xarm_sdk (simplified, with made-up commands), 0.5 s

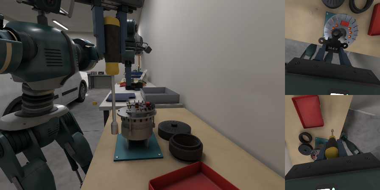R 469 -261 365, -1 2 -100, -70 -72 -1, 29. L 398 30 268, 0 1 -100, 34 -94 -1, 41. Base. Camera 595 -518 327, -24 95 -19, 97 24 0
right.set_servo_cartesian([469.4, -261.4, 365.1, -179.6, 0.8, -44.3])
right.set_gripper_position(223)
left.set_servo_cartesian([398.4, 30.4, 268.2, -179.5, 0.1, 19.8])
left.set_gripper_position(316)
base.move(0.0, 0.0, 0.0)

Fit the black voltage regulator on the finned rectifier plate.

right.set_servo_cartesian([469.4, -261.3, 365.5, -179.6, 0.9, -44.3])
right.set_gripper_position(0)
left.set_servo_cartesian([394.9, -3.3, 226.1, -179.8, 0.1, 19.8])
left.set_gripper_position(243)
